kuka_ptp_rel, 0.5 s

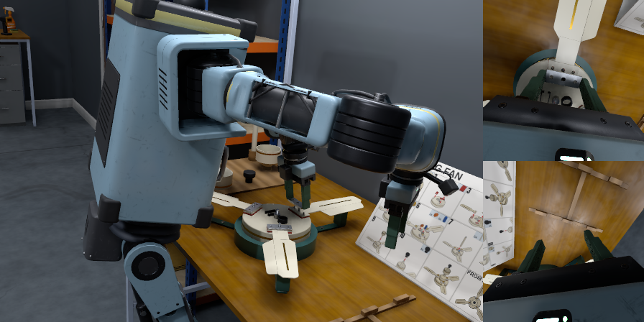R joints 103 73 -107 115 -96 77 -88, 381 -380 205, 0 0 -100, -76 -65 0, 74. L joints 78 14 -97 107 56 -87 -73, 353 0 117, 18 2 -98, 18 -98 1, 63. Torso joints 506. Base. Camera -259 -1112 668, 34 88 -34, 94 -34 6

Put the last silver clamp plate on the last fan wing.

R: PTP_REL {A1 -0.01, A2 0.04, A3 0.00, A4 -0.03, A5 0.01, A6 -0.03, A7 -0.08}
L: PTP_REL {A1 0.03, A2 -0.30, A3 -0.31, A4 -2.34, A5 0.21, A6 0.43, A7 -1.71}
L: GRIP(50.4)
